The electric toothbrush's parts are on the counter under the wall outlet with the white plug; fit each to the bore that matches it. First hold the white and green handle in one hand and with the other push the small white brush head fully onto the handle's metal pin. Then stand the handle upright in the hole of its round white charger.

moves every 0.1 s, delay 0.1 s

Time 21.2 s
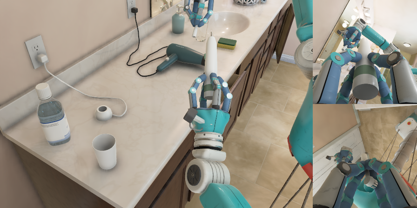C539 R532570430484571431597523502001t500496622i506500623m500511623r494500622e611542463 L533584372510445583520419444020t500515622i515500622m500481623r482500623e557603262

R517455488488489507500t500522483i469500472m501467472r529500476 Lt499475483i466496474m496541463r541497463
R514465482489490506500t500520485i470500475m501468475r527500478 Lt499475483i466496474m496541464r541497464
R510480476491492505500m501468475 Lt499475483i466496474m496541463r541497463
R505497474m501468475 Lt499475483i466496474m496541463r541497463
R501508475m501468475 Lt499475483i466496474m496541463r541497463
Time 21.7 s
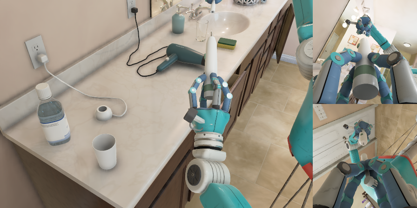C539 R539553421491555417593535513001t500496622i506500623m500511623r494500622e613544464 L533584372509445583520419445020t500515622i515500622m500481623r482500623e557603262

R499511480m501468475 Lt499475483i466496474m496541463r541497463
R499508486499500500500m501468475 Lt499475483i466496474m496541463r541497463
R500504493m501468475 Lt499475483i467496474m496541463r541497463
Rm501468475 Lt499475483i467496474m496541463r541497463
Rm501468475 Lt499475483i467496474m496541463r541497463
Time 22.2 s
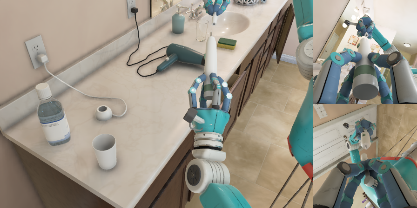C539 R538557413491554416593535513001t500496622i506500623m500511623r494500622e614544464 L533584372509445583520419445020t500515622i515500622m500481623r482500623e557603262

Rm501468475 Lt499475483i467496474m496541463r541497463
Rm501468475 Lt499475483i467496474m496541463r541497463
R499500500501499499500m501468475 Lt499475483i467496474m496541463r541497463
R498501500502498499500m501468475 Lt499475484i467496475m496541464r541497464
R497501499503497498500m501468475 Lt499475483i467496475m496541463r541497463
R497501499503497498500m501468475 Lt499475483i467496475m496541463r541497463
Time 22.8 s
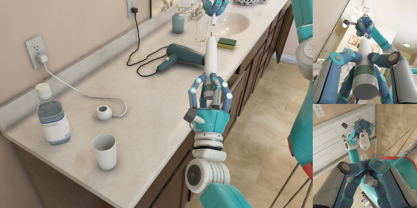C539 R538558413493556417593534516001t500496622i506500623m500511623r494500622e612544465 L533584372509445583520419445020t500515622i515500622m500481623r482500623e557603262

R497502499502497498500m501468475 Lt499475483i467496475m496541463r541497463
R497502499502497498500m501468475 Lt499476483i467496475m496541463r541497463
R499502497m501468475 Lt499476483i467496475m496541463r541496463
R500503495501499500500m501468475 Lt499476483i467496475m496541463r541496463
R500502494m501468475 Lt499476484i467496475m496541463r541496463
